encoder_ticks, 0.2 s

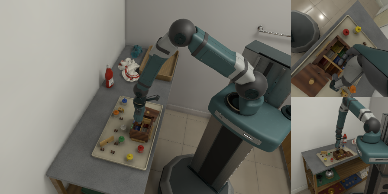R joints 59 56 106 15 -91, 256 -395 116, -49 -35 -80, 69 39 -60, 21, tips 16 13 110, 19 56 108, 6 44 74. Torso joints 771. Base. Camera 810 160 1047, -51 -49 -70, -74 67 6
2721,2689,3258,2215,1016,21,16,13,110,19,56,108,6,44,74,771,0,0,2048

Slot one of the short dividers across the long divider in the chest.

2728,2675,3296,2135,1152,17,17,18,106,19,56,108,6,44,75,771,0,0,2048
